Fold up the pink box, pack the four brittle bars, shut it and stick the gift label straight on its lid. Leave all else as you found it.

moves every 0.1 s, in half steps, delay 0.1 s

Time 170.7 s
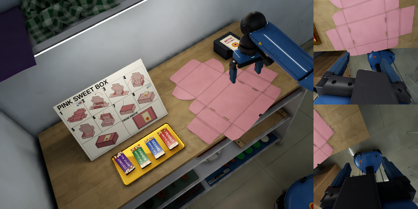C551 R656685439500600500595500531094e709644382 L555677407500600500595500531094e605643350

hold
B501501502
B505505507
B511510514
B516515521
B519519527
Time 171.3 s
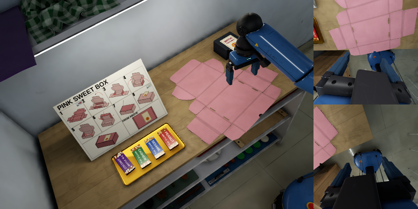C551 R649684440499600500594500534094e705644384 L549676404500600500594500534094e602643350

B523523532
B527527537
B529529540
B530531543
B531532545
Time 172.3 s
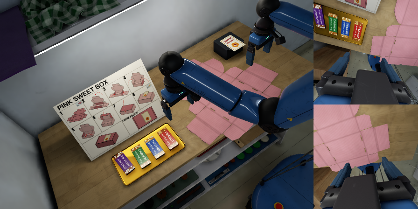C551 R572685438500600500579500561094e644644401 L487677374500600500579500561094e556643338

B521520529
B517516523
B512512517
B507507510
hold
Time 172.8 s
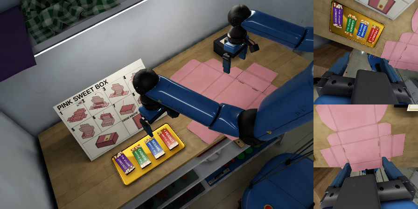C551 R549685432500600500574500568094e622644402 L471677361500600500574500568094e541643331

hold
R523530534500500500470 L524528530500500500475
R536562567500500500460 L537560559500500500460
R540576577500500500460 L540574569500500500460
R538574577500500500460 L537574571500500500460
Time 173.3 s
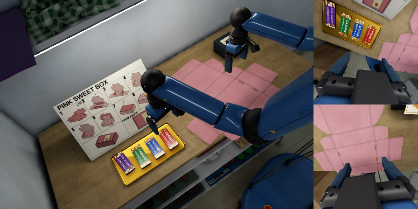C551 R554694441500600500573500568087e624645404 L476686369500600500573500568087e543644332

R538574577500500500460 L538572569500500500460
R539572575502500502460 L540570567502500500460
R541570573502500502460 L542570567502500502460
R541572575502500500460 L542570567502500502463
R540572577502500500460 L540570567
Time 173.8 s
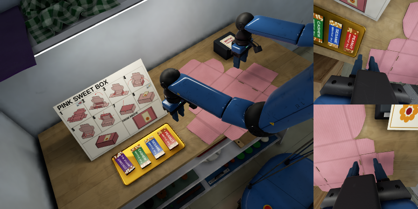C551 R565714462500600499573501568037e626644411 L487706388500600499573501568015e548645337

R537566571500500500470 L540572569
R521540544 L539572571
R506512515502500500500 L536566565
L520538538
L507508509
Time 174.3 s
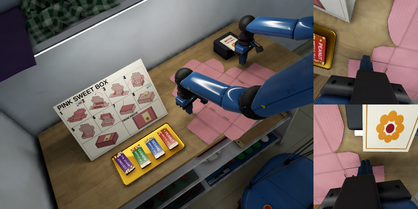C551 R571726475500600499573501568000e624640421 L497725406500600499574501568000e547641348

hold
hold
hold
hold
hold
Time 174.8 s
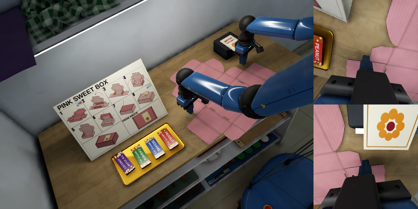C551 R571726474500600500573500568000e624640420 L497725406499600500573500568000e547640349

L500500500
hold
R498498500
hold
hold
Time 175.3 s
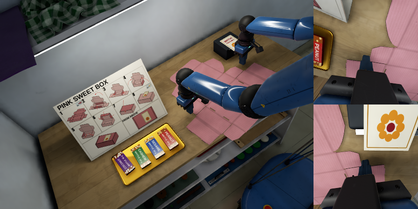C551 R571726474500600500573500568000e624640421 L497726406499600500573500568000e547640349

hold
R498514500 L498514502
R496528497 L497528504
R496524499 L500526502498500498500
R498516500 L500518502
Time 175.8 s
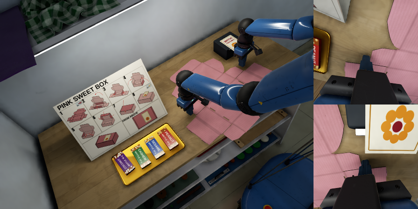C551 R570730474500600500573500568000e622639422 L497730407500600500573500568000e545639351

R498514500 L500514500
R498512498 L502512500
R500506500
L500502500
hold
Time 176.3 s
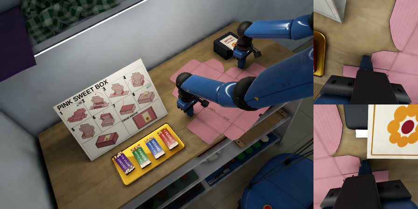C551 R570733474500600500573500568000e620637424 L497733407500600500573500568000e543636354

hold
R500504500 L500504500
R500506500 L500506500
R500508500
L500506500500500500500
hold
